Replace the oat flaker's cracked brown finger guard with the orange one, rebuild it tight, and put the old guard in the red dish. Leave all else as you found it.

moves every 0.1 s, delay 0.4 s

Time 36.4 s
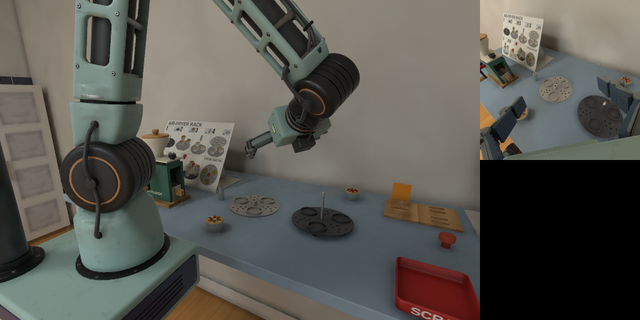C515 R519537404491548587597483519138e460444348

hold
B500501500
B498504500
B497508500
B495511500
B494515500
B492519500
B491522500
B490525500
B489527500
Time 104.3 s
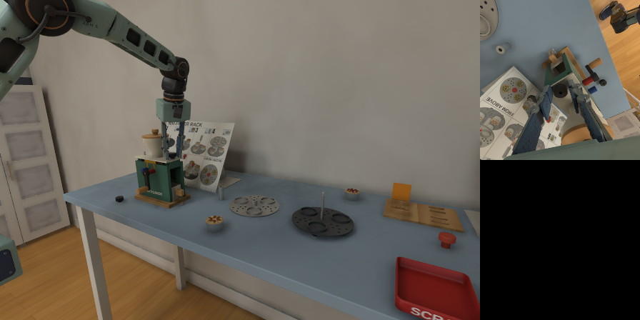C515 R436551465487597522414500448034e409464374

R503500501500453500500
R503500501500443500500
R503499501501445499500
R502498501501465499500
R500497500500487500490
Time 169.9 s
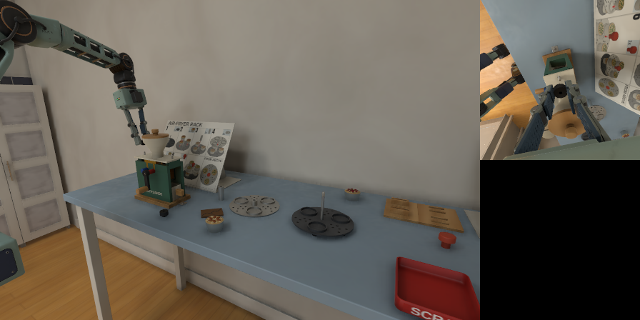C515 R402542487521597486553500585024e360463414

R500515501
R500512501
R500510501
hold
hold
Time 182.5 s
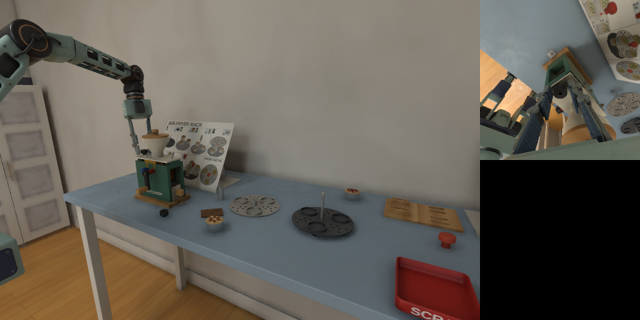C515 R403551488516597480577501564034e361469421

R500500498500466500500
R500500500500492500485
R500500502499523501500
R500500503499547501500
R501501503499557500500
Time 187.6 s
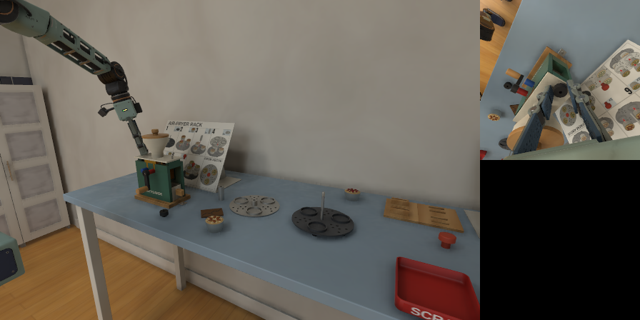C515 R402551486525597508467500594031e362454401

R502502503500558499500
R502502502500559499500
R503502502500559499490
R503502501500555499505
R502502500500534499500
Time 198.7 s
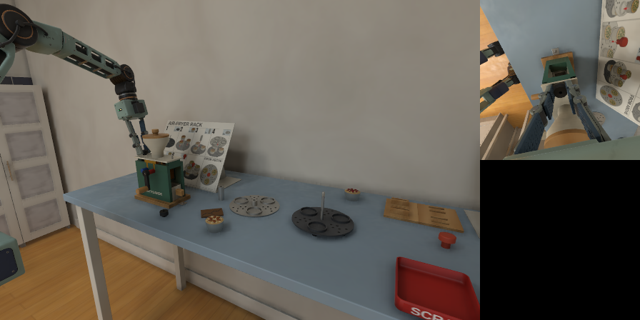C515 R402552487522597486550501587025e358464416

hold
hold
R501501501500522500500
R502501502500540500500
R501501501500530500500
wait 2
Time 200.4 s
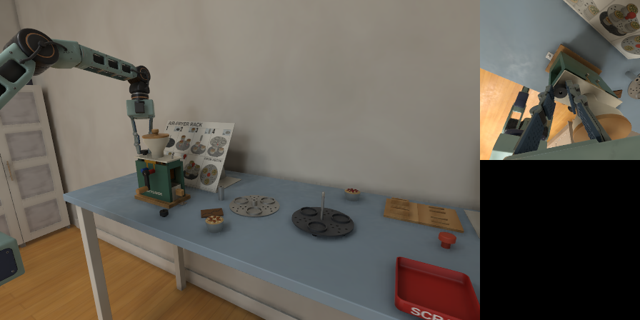C515 R403552488506597475597500525026e363475426

R500501500500500500509
R501501500
hold
R501501500500498500500
R500500499500495500500
R500500499500490500500
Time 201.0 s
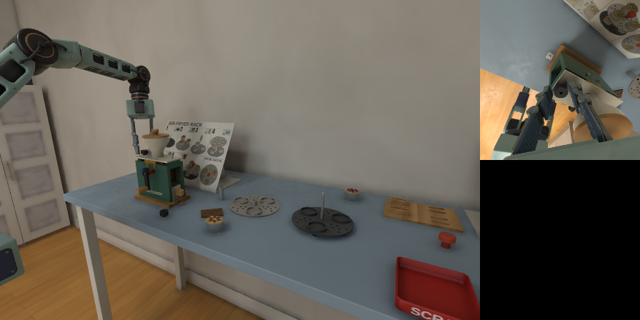C515 R403552488506597475597500524035e363475426

R499499500500483500500
R498498500500476500500e497489490
R498497500500470500500
R495491501500467500504
R489484503500467500500
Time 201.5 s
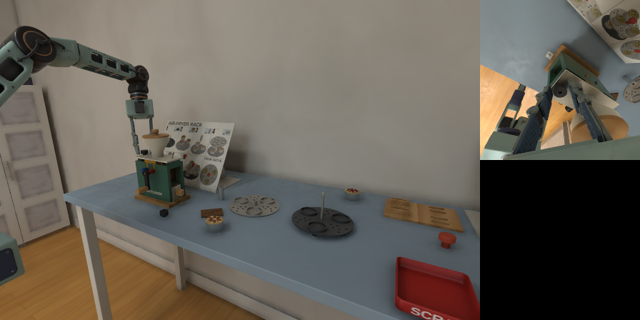C515 R403551488509597476594500535035e362474426

R487481496500470502500
R488483482498470506500
R492487468497471509500
R495492461497472511500
R496496459497472511500
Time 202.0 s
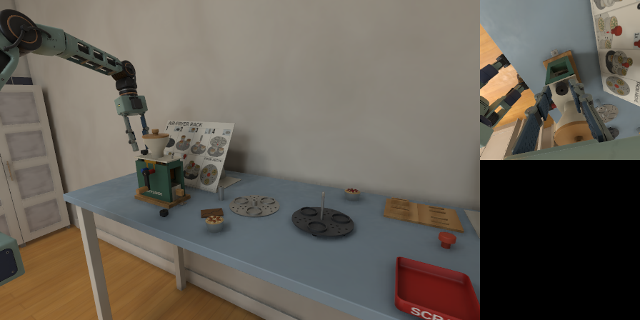C515 R400547488520597484559501580039e359466418

R498500459498472511500
R500505460500472510500
R503508462501472509500
R505512464502470509503
R507516466504470509500
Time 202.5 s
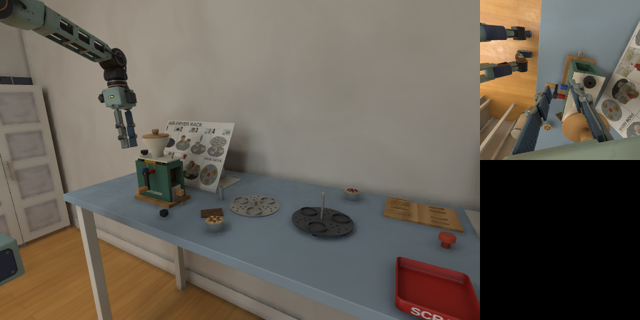C515 R397542469511599489507511599039e361453399

R510520469505471507500
R513523471506471505500
R517526475507471504500
R520528479508471502500
R524532482509470500500
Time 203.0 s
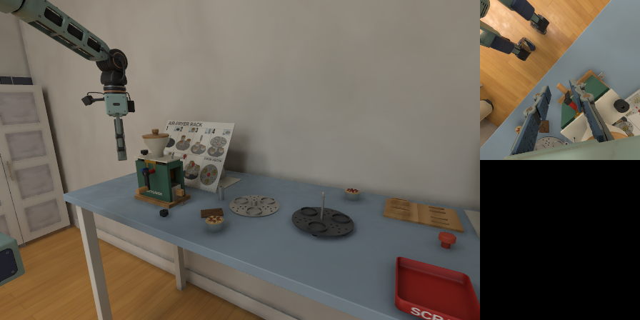C515 R399549449498600496453503588042e363446381

R527532487510471498500
R531534491510471496500
R534533496510472493500
R535531499510474491500
R532526503508477491500
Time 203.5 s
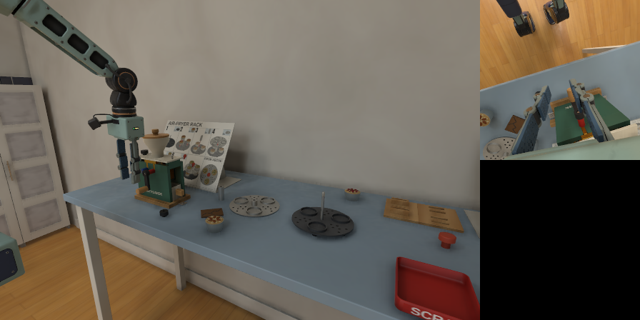C515 R410564438492599508414489549042e367446377

R526520503506483492500
R518513503505489494500
R509506502503494496500
R503502501
hold
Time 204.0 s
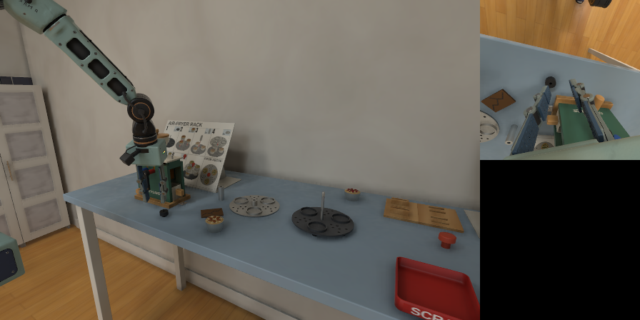C515 R428581437496597522400496502042e380450383

hold
hold
R500505501
R501510501500499500495
R501516500
R501520500500500500495
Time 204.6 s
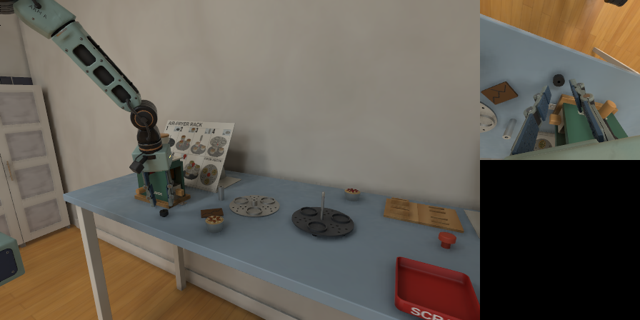C515 R431583438499597526400500495042e384452383

R500518500
R500512500
R500506500
hold
hold
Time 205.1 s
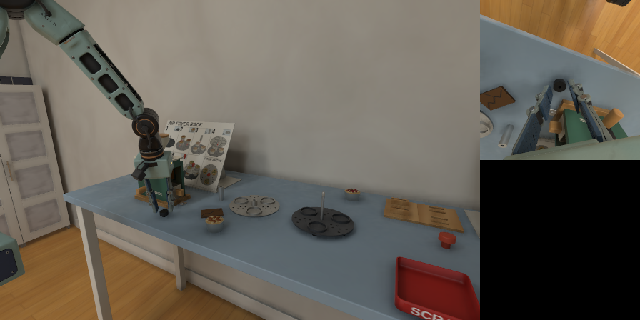C515 R432590438499597525400500494035e389454386

R499501500500500500490
R499501500500500500490
R500501500500500500490
R500501500500500500492
hold
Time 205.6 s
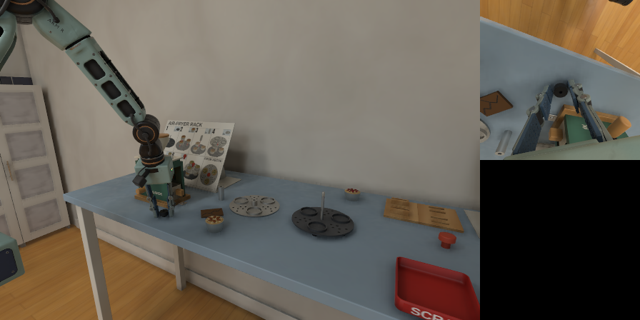C515 R432593438499597526400500494035e391456387

hold
R500500500500500500490
hold
hold
hold
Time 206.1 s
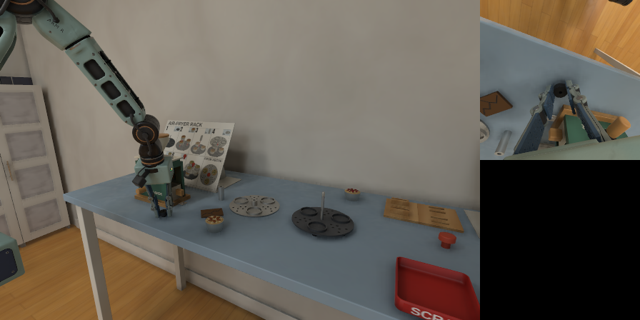C515 R431593438499597526400500494025e391456387

R500494500
R500485500500499500500
R498471499500497500500
R495459498500493500500
R491452497500486500500
R489449498500480500500
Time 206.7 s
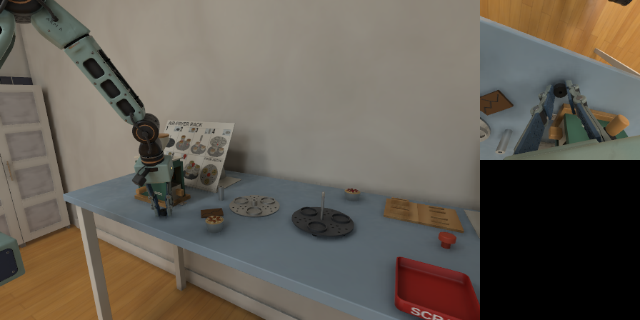C515 R432591438499597526400500494024e390455387

R492447504500475501500
R497450511499472501500
R506453522499471501500
R512459530500471501500
R520468537500473501500
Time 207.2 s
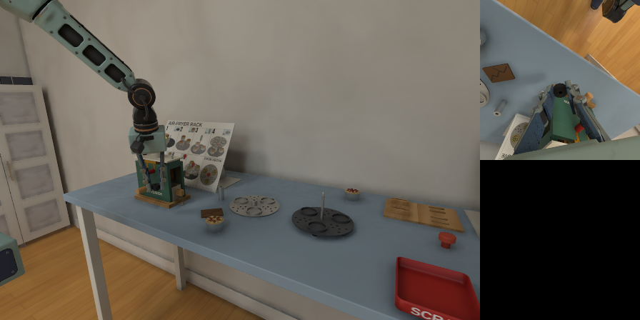C515 R428567437493597525405501470024e378448377

R524476541501476500500
R522484542501479500500
R516490538501483500500
R505497527501490500500
R495503514
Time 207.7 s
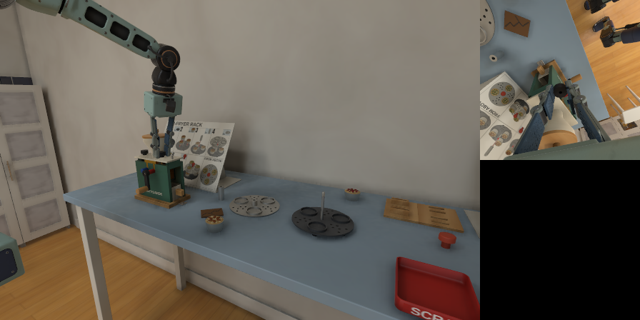C515 R433545451481597517432499427024e383450381

R493503506
hold
hold
hold
R500506500
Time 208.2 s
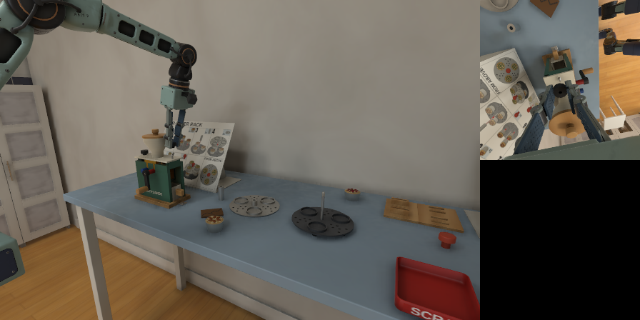C515 R437542466478597513448500415024e394460393

R500513500e499501504
R501516499
R501516499
R501513499
R500510500
